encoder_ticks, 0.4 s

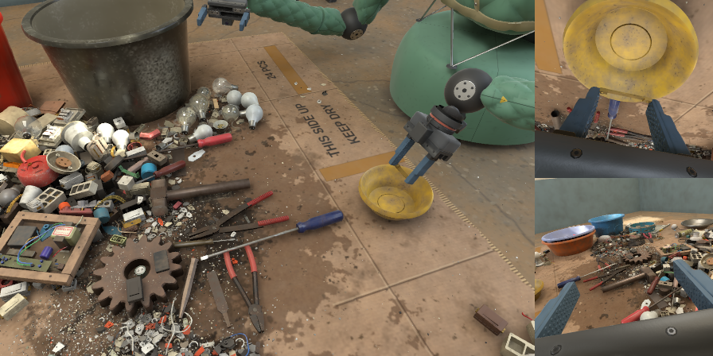R joints 13 24 -1 104 96 -62 116, 776 -228 285, 44 89 -7, 89 -44 9, 110. L joints 2 67 -38 138 22 -71 63, 499 327 119, 49 0 -87, 0 100 0, 55. Torso joints 45. Camera 975 826 700, -21 -69 -69, -95 31 -2
2197,2316,2035,3232,3139,1344,3373,110,2075,2812,1612,3616,2301,1238,2770,55,45

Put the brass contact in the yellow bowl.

2197,2316,2035,3232,3139,1344,3374,110,2054,2778,1592,3562,2254,1276,2760,47,45
